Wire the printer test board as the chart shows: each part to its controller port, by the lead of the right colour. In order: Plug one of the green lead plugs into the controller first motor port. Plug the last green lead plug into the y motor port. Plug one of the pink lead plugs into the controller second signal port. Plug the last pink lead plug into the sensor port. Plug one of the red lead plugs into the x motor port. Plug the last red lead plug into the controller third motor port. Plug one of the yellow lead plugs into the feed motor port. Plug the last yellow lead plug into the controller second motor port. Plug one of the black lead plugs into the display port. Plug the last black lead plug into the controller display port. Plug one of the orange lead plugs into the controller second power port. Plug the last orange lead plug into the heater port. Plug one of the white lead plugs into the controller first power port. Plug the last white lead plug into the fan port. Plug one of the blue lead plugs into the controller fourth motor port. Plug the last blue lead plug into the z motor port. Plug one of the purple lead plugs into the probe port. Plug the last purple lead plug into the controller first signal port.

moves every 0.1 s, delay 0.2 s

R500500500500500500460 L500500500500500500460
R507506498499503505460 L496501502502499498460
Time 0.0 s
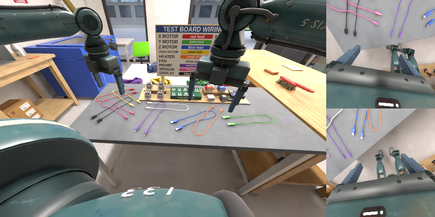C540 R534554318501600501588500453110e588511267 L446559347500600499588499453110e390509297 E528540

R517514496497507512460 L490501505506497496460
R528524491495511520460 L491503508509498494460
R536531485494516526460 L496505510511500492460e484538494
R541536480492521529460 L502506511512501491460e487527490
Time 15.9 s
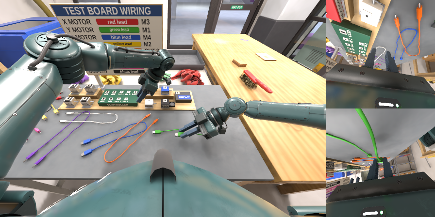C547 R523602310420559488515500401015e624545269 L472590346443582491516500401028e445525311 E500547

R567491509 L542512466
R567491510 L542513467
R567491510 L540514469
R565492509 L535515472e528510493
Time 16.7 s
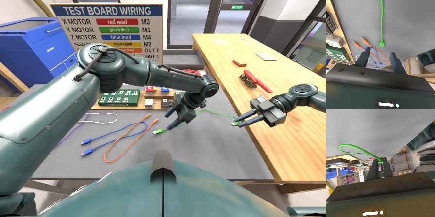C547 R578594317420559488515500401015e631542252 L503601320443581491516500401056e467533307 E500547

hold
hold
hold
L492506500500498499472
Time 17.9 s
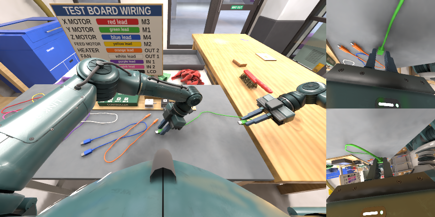C547 R581594318420559488515499401015e631542252 L494614319446582480533500406016e458540310 E500547

hold
hold
R495495500501496498500 L499493499501500499500e496490501
R488488499502490495500 L497482499501500498500
R476479498503481491500 L494468500502501495500
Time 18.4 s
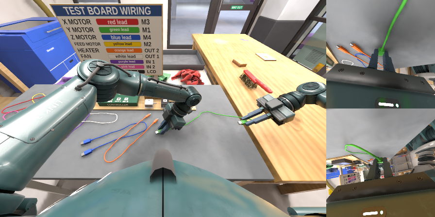C547 R581594318421560487515499401015e631542253 L494614319446582480534500406015e458539310 E500547

R466474498504474488500 L491458501503503490500
R458476499506471486500e484488541 L487453503504504486500e456464500
R453481499509470486500e479485546 L483454503505504484500e448465495
R451484500510469488500e473485548 L478458503505504483500e441472490
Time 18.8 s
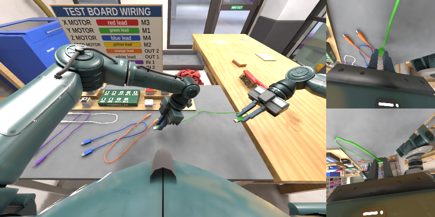C547 R569585317437571469545500411015e626539266 L491599319455588486531500405015e444526311 E500547

R450486502511469489500e467485548 L472463504504504483500e435480485
R448487503513469491500e462483546 L464469504504504482500
R450488503514470492500 L460475504504504483500
R459490503512476495500 L466481503503503486500
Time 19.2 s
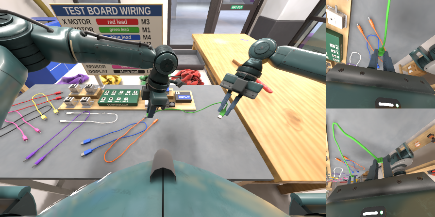C547 R547577318471587460581500441015e612531286 L480581321480598495525500403015e415516304 E500547

R471493503508483497500 L476487502502502490500
R486496502504491499500 L488493501
R496499501
R500500500 L500500501500500500500
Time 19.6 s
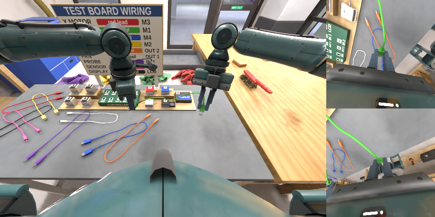C547 R531574319490594467596500471015e600527297 L467574322499600500521500402015e398518296 E500547

L501500501
L500500500
hold
hold
